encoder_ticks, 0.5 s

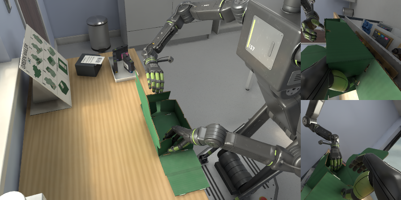R joints 56 60 -87 87 -3 52 53, 441 -160 913, 19 70 -68, 2 69 72, 58, tips 15 10 124, 21 83 125, 4 82 125, -13 83 122, -28 85 109. L joints 11 26 -30 106 -134 49 102, 474 84 821, 68 -3 -73, 4 100 0, 0, tips 16 -39 124, 21 -53 126, 4 -51 124, -13 -47 121, -27 -48 109. Torso joints 455. Base. Camera 723 672 1641, -21 -72 -66, -96 29 -1
2680,2731,1058,3036,2019,2635,2651,58,15,10,124,21,83,125,4,82,125,-13,83,122,-28,85,109,2170,2348,1709,3259,521,2607,3214,0,16,-39,124,21,-53,126,4,-51,124,-13,-47,121,-27,-48,109,455,0,0,2048

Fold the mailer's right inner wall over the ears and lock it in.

2709,2784,1064,3060,2017,2658,2695,63,15,9,124,21,86,125,4,86,125,-13,87,122,-28,88,109,2155,2353,1704,3240,532,2571,3180,0,17,-54,119,20,-42,122,4,-49,123,-12,-45,121,-27,-48,109,454,0,0,2048
